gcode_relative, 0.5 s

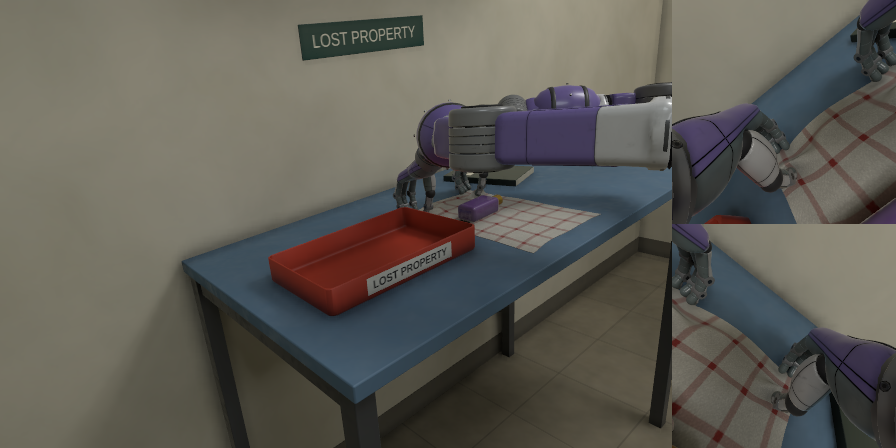R 715 -96 14, 1 0 -100, 100 9 1, 30, tips 15 28 123, 21 71 124, 4 74 124, -12 72 122. L 715 91 14, 1 0 -100, -100 8 -1, 30, tips 16 -27 123, 21 -70 124, 4 -74 124, -13 -71 122. Base. Camera -60 854 381, 78 -52 -33, -59 -80 -12

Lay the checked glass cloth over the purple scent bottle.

T1 G91 G1 X-6.4 Y0.1 Z-0.8 A0.1 B-0.2 C0.0 S6.2
T1 M100 (thumb) 0.1 5.2 -1.3
T1 M100 (index) 0.0 -6.3 -1.2
T1 M100 (middle) 0.1 -6.4 0.0
T1 M100 (ring) 0.0 -8.1 0.0
T2 G91 G1 X-6.6 Y0.1 Z-0.9 A0.0 B0.0 C0.0 S5.7
T2 M100 (thumb) -0.3 -4.6 -0.3
T2 M100 (index) 0.0 6.5 -0.9
T2 M100 (middle) 0.1 6.4 -0.3
T2 M100 (ring) 0.0 5.6 0.0
